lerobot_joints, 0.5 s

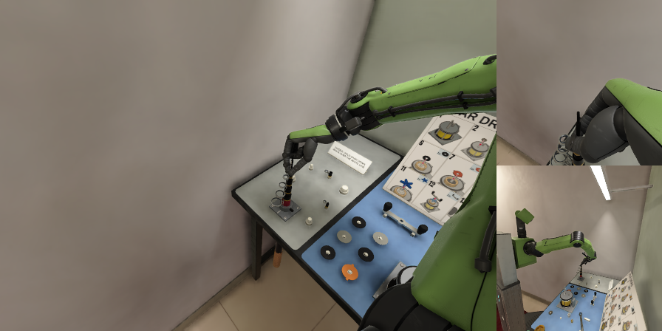R joints -37 116 93 42 122, 462 -353 166, -21 49 -84, 91 42 1, 0, tips 20 40 124, 18 50 123, 7 45 62, -10 43 56. Torso joints 647. Base. Head -27 44. Camera 121 -61 608, 64 -32 -70, -46 -89 -2
{"j1.pos": -36.9, "j2.pos": 116.4, "j3.pos": 93.5, "j4.pos": 41.5, "j5.pos": 121.9, "grip.pos": 0, "thumb_x.pos": 20.5, "thumb_y.pos": 40.0, "thumb_z.pos": 123.6, "index_x.pos": 17.5, "index_y.pos": 50.3, "index_z.pos": 123.3, "middle_x.pos": 6.6, "middle_y.pos": 44.7, "middle_z.pos": 62.1, "ring_x.pos": -9.9, "ring_y.pos": 42.7, "ring_z.pos": 56.2, "t1.pos": 646.7, "forward.pos": 0.0, "left.pos": 0.0, "turn_left.pos": 0.0, "pan.pos": -27.4, "tilt.pos": 43.9}

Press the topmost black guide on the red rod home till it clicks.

{"j1.pos": -37.1, "j2.pos": 116.2, "j3.pos": 93.4, "j4.pos": 42.2, "j5.pos": 122.9, "grip.pos": 0, "thumb_x.pos": 19.5, "thumb_y.pos": 71.1, "thumb_z.pos": 107.6, "index_x.pos": 22.8, "index_y.pos": 23.9, "index_z.pos": 107.1, "middle_x.pos": 6.6, "middle_y.pos": 44.8, "middle_z.pos": 62.0, "ring_x.pos": -9.9, "ring_y.pos": 42.9, "ring_z.pos": 57.0, "t1.pos": 651.2, "forward.pos": 0.0, "left.pos": 0.0, "turn_left.pos": 0.0, "pan.pos": -27.4, "tilt.pos": 43.9}
